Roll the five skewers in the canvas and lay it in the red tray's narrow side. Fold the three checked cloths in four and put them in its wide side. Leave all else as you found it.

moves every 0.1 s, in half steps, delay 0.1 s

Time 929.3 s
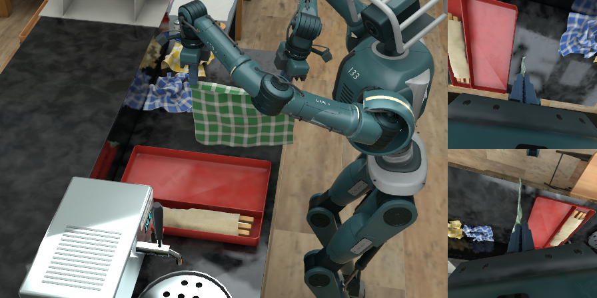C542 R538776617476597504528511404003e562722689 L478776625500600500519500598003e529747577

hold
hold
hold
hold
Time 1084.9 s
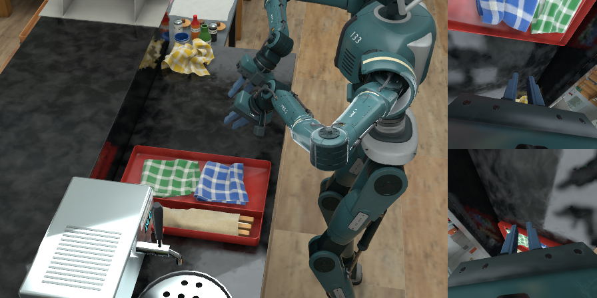C542 R506807651440578483580561497019e543758733 L502807621444576531420440503019e559752533

B507482499
B505486499
B503491500
hold
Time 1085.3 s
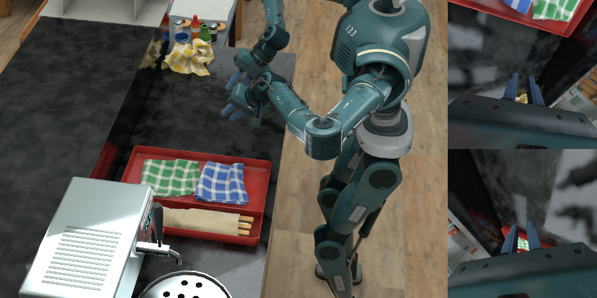C542 R504807659440578483580560496019e542758742 L500807629444576532420440503019e557752541

hold
hold
hold
hold
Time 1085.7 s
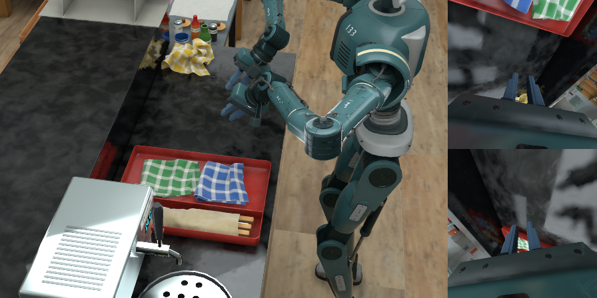C542 R505807658440578484580561497019e541758743 L500807629444576532420440503019e557752542

hold
hold
R498504511499508494500
R494508523496516488497
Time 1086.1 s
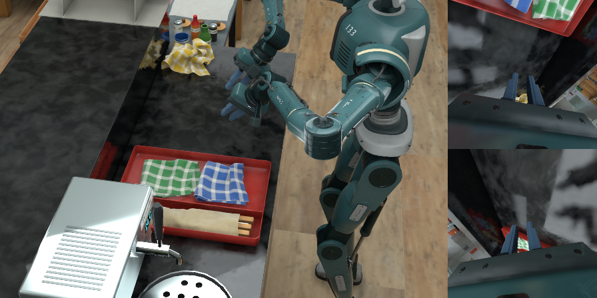C542 R504807659440578484580560496019e541758743 L500807629444576532420440503019e557752542

R490510532496520485500
R488510535497520483497
R487512540496520485500
R487514544497520486500
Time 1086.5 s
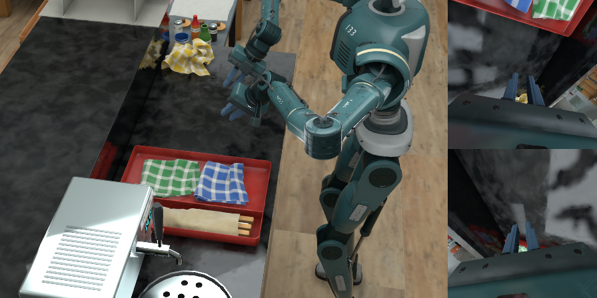C542 R502809666448585490585550482015e542760745 L500807629444576532420440503019e557752542

R485514550497520486500
R483514554496520485497
R482516555496520485500
R481516557497520486500
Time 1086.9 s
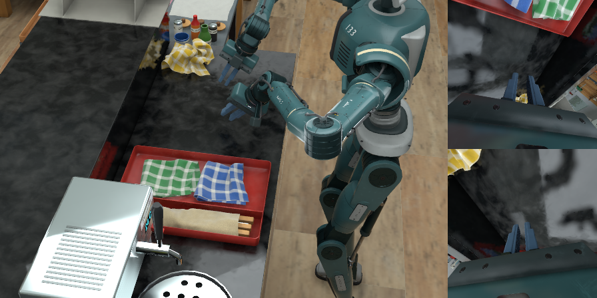C542 R499813677456590495586540468012e544762751 L500807629444576532420440503019e557752542

R480516559498520484500
R480518559497520483500
R481518560496520485500e513502523
R480516561497520486497
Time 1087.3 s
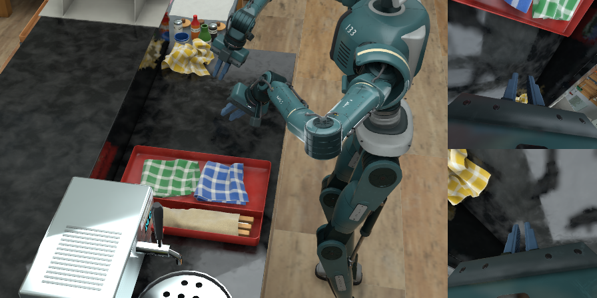C542 R494817690467594499584529454012e547764756 L500807629444576532420440503019e557752542

R480514559497518486500
R481516557497520486500
R483516554497520486500
R484516552496520485500
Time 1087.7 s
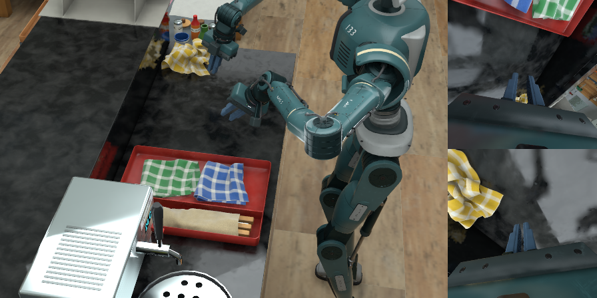C542 R489820703478597501579519441007e549765760 L500807629444576532420440503019e557752542

R485514548496520485500
R487512544497518486497
R489510538497520486500
R489510534497520486500
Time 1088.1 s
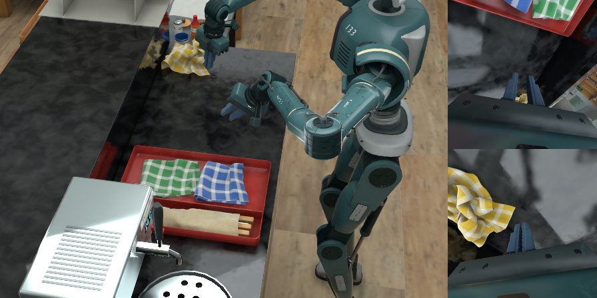C542 R486823713489599501570508430000e550766761 L500807629444576532420440503019e557752542

R493508529497520486500
R494506523497518486500
R497504512498510492500
hold
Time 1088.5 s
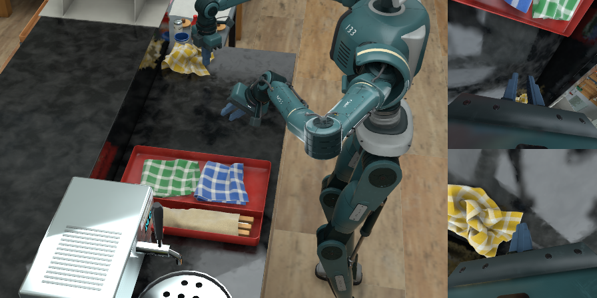C542 R484825719500600500560500420000e549767759 L500807629444576532420440503019e557752542

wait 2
R501506503
R502514504
R505522503
R505524503
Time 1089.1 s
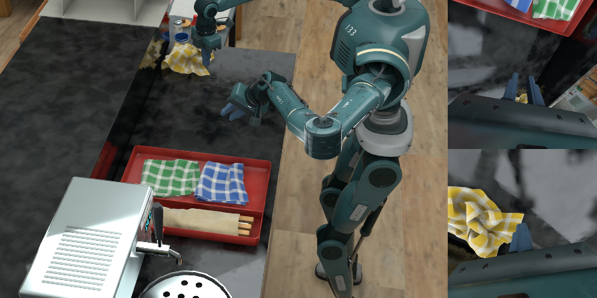C542 R484826719500600500560500420000e549768759 L500807629444576532420440503019e557752542

R507526504e504506505
R507528504e504506505
R505524503
R503520502
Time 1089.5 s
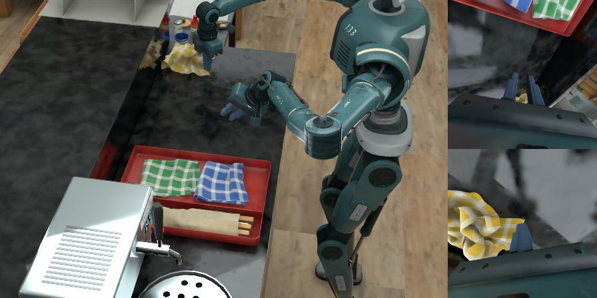C542 R486832720500600500560500420000e550770760 L500807629444576532420440503019e557752542

R502516501
R500514500
R500512500
R500510500
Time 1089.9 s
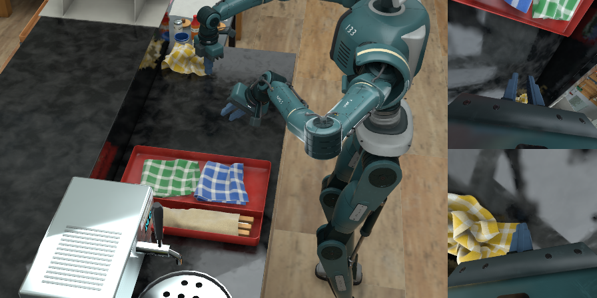C542 R486836720500600500560500420000e550772760 L500807629444576532420440503019e557752542

R500508500
R500506500
hold
hold
